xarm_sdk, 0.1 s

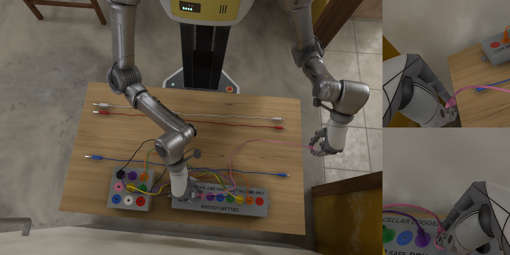R 680 41 79, 11 57 -82, 99 -17 1, 0, tips 17 40 134, 17 62 135, 7 48 68, -11 46 60. L 484 427 136, 3 -17 -98, -98 -17 0, 3, tips 16 -37 134, 17 -64 135, 7 -48 70, -11 -46 62. Base. Camera 748 27 1045, -31 -4 -95, -10 99 -1
right.set_servo_cartesian([680.0, 40.6, 79.0, 179.5, -35.1, 80.4])
right.set_gripper_position(0)
right.move_thumb(16.7, 39.6, 134.2)
right.move_index(17.5, 62.0, 134.8)
right.move_middle(6.8, 48.2, 67.9)
right.move_ring(-11.5, 46.4, 60.1)
left.set_servo_cartesian([483.6, 427.1, 135.7, -179.8, -10.1, -80.0])
left.set_gripper_position(22)
left.move_thumb(16.4, -37.4, 134.1)
left.move_index(17.0, -64.3, 135.2)
left.move_middle(7.4, -48.3, 69.9)
left.move_ring(-10.7, -46.2, 61.9)
base.move(0.0, 0.0, 0.0)

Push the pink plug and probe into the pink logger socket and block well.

right.set_servo_cartesian([680.4, 40.5, 79.1, 179.6, -35.0, 80.3])
right.move_thumb(18.7, 61.1, 125.7)
right.move_index(20.6, 42.5, 126.9)
right.move_middle(6.6, 48.1, 68.5)
right.move_ring(-11.5, 46.5, 60.9)
left.set_servo_cartesian([484.0, 427.0, 135.5, -179.8, -10.0, -80.0])
left.set_gripper_position(0)
left.move_thumb(17.4, -43.3, 132.6)
left.move_index(17.2, -59.0, 134.0)
left.move_middle(7.4, -48.3, 70.1)
left.move_ring(-10.7, -46.1, 62.0)
